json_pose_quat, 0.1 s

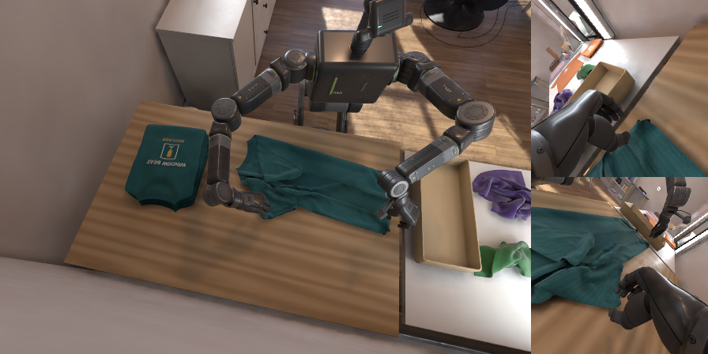R 543 -357 73, -1 5 -100, -11 99 5, 30, tips 15 24 124, 21 69 125, 4 70 125, -13 70 121, -28 71 109. L 590 162 79, 0 0 -100, -53 -85 0, 30, tips 15 -24 125, 21 -69 125, 4 -69 125, -12 -70 122, -27 -72 109. Base. Camera 861 -297 1070, -40 -2 -92, -3 100 -1
{"right": {"position": [0.543, -0.357, 0.073], "rotation": [0.002, 0.053, -0.998, -0.027], "gripper": 0.030, "thumb": [0.015, 0.024, 0.124], "index": [0.021, 0.069, 0.125], "middle": [0.004, 0.070, 0.125], "ring": [-0.013, 0.070, 0.121], "little": [-0.028, 0.071, 0.109]}, "left": {"position": [0.590, 0.162, 0.079], "rotation": [0.001, -0.961, 0.278, -0.001], "gripper": 0.030, "thumb": [0.015, -0.024, 0.125], "index": [0.021, -0.069, 0.125], "middle": [0.004, -0.069, 0.125], "ring": [-0.012, -0.070, 0.122], "little": [-0.027, -0.072, 0.109]}, "base": [0.000, 0.000, 0.000]}

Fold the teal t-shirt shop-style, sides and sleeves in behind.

{"right": {"position": [0.541, -0.357, 0.056], "rotation": [0.003, 0.079, -0.996, -0.037], "index": [0.021, 0.070, 0.125], "little": [-0.028, 0.072, 0.109]}, "left": {"position": [0.584, 0.165, 0.061], "rotation": [0.001, -0.964, 0.265, -0.001]}}
